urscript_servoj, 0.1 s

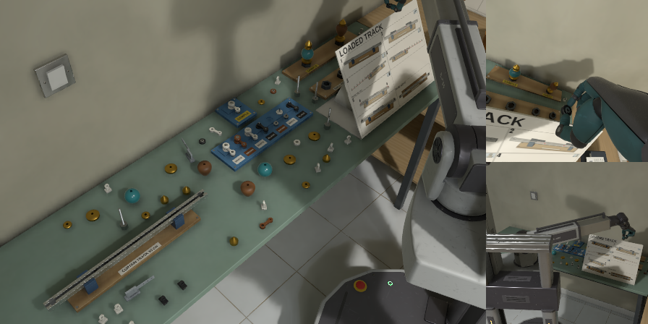R joints 70 96 188 17 -63 -30, 362 -691 279, -1 1 -100, 72 -69 -1, 2, tips 17 32 104, 18 65 105, 7 34 81, -9 30 73, -18 31 65. Torso joints 693. Base. Camera 213 867 1203, 26 -61 -74, -92 -39 0
servoj([1.2250, 1.6721, 0.188, 0.2934, -1.1078, -0.5189])
rq_move(248)
set_thumb([0.017, 0.032, 0.104])
set_index([0.018, 0.065, 0.105])
set_middle([0.007, 0.034, 0.081])
set_ring([-0.009, 0.030, 0.073])
set_little([-0.018, 0.031, 0.065])
set_torso([0.693])
set_base([0.000, 0.000, 0.0000])

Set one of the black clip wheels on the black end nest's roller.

servoj([1.1702, 1.6709, 0.179, 0.2622, -1.0908, -0.4587])
rq_move(253)
set_thumb([0.017, 0.033, 0.103])
set_index([0.018, 0.064, 0.104])
set_ring([-0.009, 0.030, 0.072])
set_little([-0.017, 0.032, 0.066])
